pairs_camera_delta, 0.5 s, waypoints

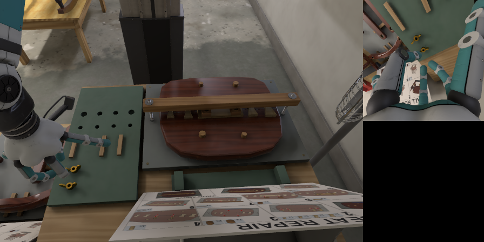R -284 101 522, -1 61 79, 16 78 -60, 25, tips 0 -20 146, 111 -36 131, 11 16 146, -12 17 146, -113 -36 129. Base. Camera 1435, 1 -61 -79

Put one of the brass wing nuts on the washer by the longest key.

position x=-8 y=+49 z=+46 rotation rx=-0.3 ry=+2.6 rz=+3.4 grip=+1 index index_x=+3 index_y=-1 index_z=-3 middle middle_x=+0 middle_y=+0 middle_z=+0 ring ring_x=+0 ring_y=+0 ring_z=+0 little little_x=+0 little_y=+0 little_z=+0 | base forward=+0 left=+0 turn_left=+0.0
